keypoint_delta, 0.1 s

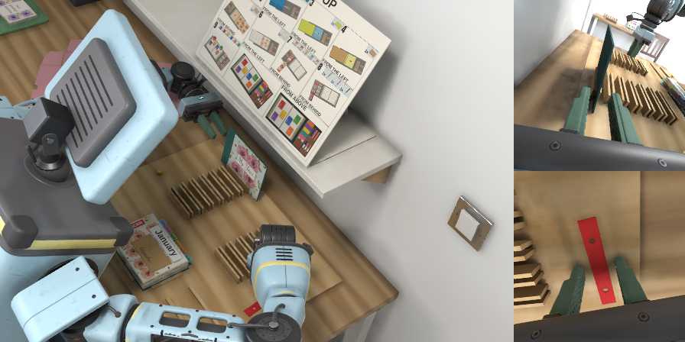R 163 1359 910, 1 100 0, 66 0 -76, 38. L 31 1308 1388, 54 17 -83, -81 -16 -56, 24. Base. Camera 1380, 7 72 69, 99 -10 0

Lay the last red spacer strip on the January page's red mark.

R500502500 L500500500 B500500500
